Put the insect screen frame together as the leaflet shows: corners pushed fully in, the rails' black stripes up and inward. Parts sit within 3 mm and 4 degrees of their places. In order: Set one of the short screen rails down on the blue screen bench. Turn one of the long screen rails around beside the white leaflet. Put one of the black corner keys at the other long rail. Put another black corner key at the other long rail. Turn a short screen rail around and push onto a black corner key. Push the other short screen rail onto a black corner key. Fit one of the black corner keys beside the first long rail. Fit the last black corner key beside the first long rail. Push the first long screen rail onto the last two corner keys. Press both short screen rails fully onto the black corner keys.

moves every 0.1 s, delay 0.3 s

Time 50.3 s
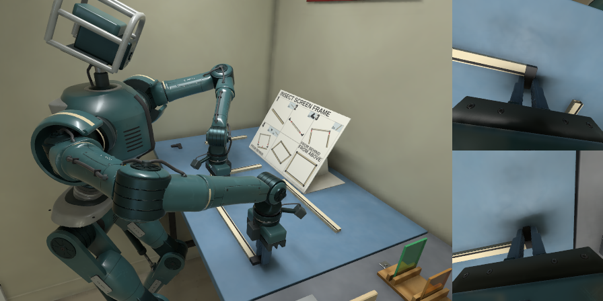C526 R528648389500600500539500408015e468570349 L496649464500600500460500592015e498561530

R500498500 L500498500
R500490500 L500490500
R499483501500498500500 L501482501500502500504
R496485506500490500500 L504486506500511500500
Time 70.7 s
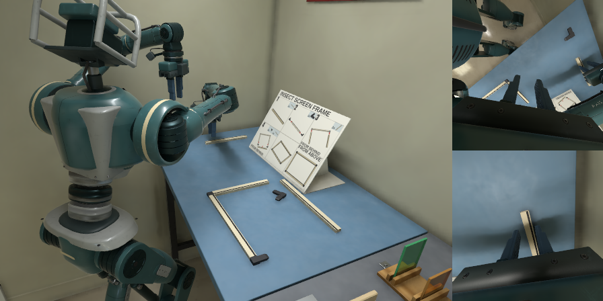C526 R485638571500600500462500592031e501573498 L457575504500600500545500589031e394538540

R499512500500499500500
R499515500
R499516500
R500515500
R500513500
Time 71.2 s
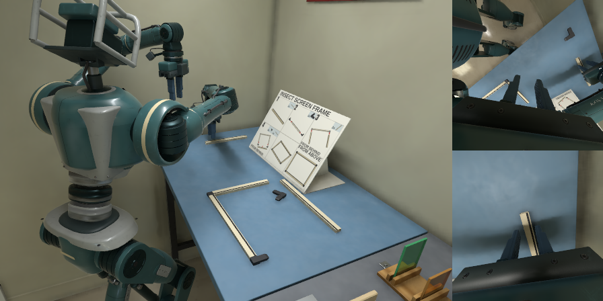C526 R484640571500600500461500592031e501575499 L457575504500600500545500589031e394538540

R500510500
R501507500
hold
R500502500
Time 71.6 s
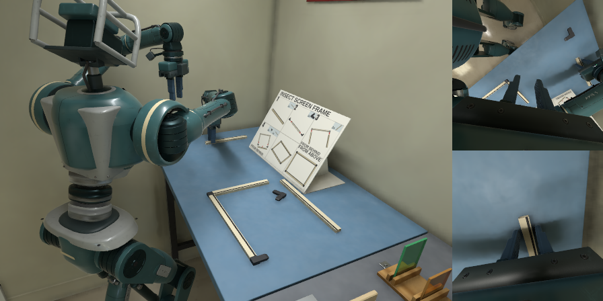C526 R484647571500600500461500592031e500578499 L457575504500600500545500589031e394538540

R500502500500500500469
hold
hold
hold
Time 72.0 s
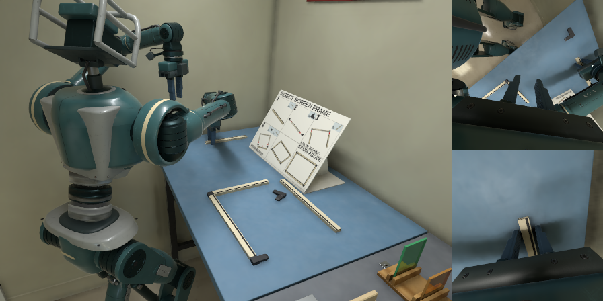C526 R484648572500600500461500592031e500579499 L457575504500600500545500589031e394538540

R501501500
R501495499
R501488499
R500479500
R499475501
